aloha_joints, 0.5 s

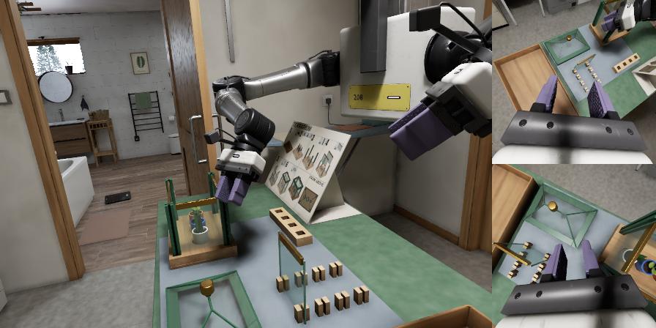R joints 83 17 -100 96 -136 60 69, 589 40 207, 58 26 -77, 43 -90 2, 28. L joints -14 121 -6 116 -9 23 -77, 475 373 362, 49 -59 -64, -77 -64 -1, 53. Torso joints 421. Camera 827 622 450, -43 -87 -26, -88 46 -9
[-0.251, 2.106, -0.108, 2.031, -0.154, 0.407, -1.352, 0.56, 1.449, 0.296, -1.750, 1.674, -2.374, 1.042, 1.199, 0.30, 0.421]

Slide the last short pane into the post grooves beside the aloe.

[-0.252, 2.105, -0.108, 2.032, -0.154, 0.406, -1.353, 0.56, 1.472, 0.226, -1.793, 1.612, -2.211, 0.804, 0.845, 0.30, 0.421]
